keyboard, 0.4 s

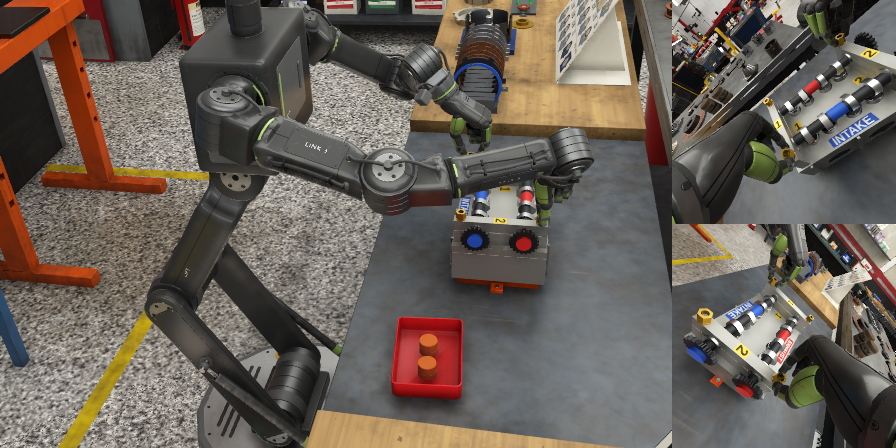R 322 857 1223, 0 100 0, 8 0 100, 4, tips 16 33 124, 16 60 125, 7 43 73, -10 40 65, -21 39 59. L 224 858 1467, 0 100 0, -96 0 26, 3, tips 15 -34 124, 16 -60 125, 7 -43 71, -9 -40 63, -21 -39 57. Base. Camera 1026, -4 57 82, 100 7 0

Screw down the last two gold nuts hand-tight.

R> a1 r1 e31 x4 thumb 3 17 -10 index 3 -14 -10 middle 0 0 -4 ring 0 0 -4 little 1 1 -4 L> a1 s1 e32 x3 thumb 0 6 3 index -1 -7 2 middle 0 0 -4 ring -1 0 -4 little 0 0 -3
